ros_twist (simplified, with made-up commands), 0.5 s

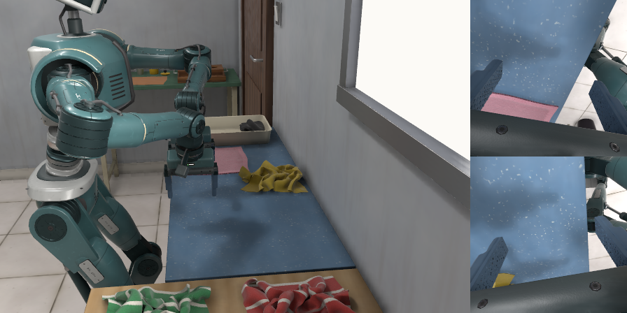R 315 -241 918, 0 26 -96, -100 2 1, 101. L 321 -60 916, 2 25 -97, -100 2 -1, 100. Base. Camera 315 -1303 1428, 10 93 -37, 99 -11 -2

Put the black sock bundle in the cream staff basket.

right_twist: {linear: {x: 0.000, y: 0.000, z: 0.000}, angular: {x: 0.00, y: 0.00, z: 0.00}}
right_gripper: {position: 0.101}
left_twist: {linear: {x: 0.000, y: 0.000, z: 0.000}, angular: {x: 0.00, y: 0.00, z: 0.00}}
left_gripper: {position: 0.100}
cmd_vel: {linear: {x: -0.001, y: 0.088}, angular: {z: 0.000}}
